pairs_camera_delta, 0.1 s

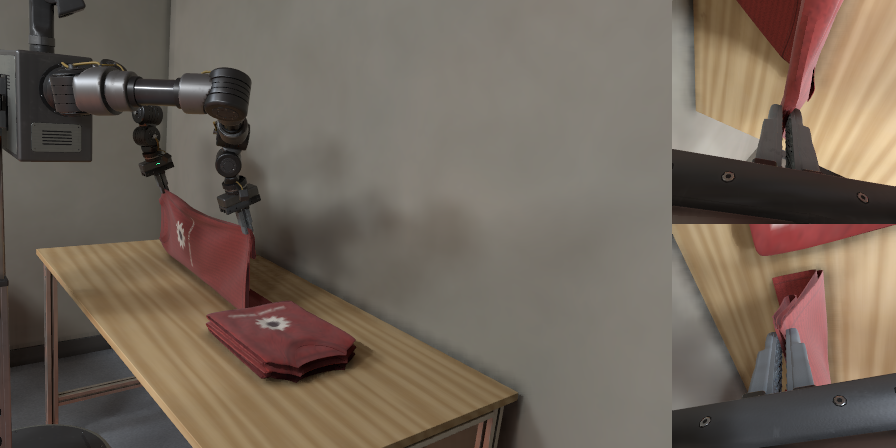R -258 14 1675, 18 89 42, -77 39 -50, 6. L -639 -129 2150, 18 89 42, -77 40 -51, 6. Base. Camera 665, 10 -97 -22

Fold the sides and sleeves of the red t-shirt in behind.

R: position x=-1 y=+2 z=-1 rotation rx=-0.1 ry=+0.0 rz=+0.0 grip=+1 | L: position x=-3 y=+2 z=-1 rotation rx=-0.1 ry=-0.1 rz=+0.3 grip=+2 | base forward=+0 left=+0 turn_left=+0.0
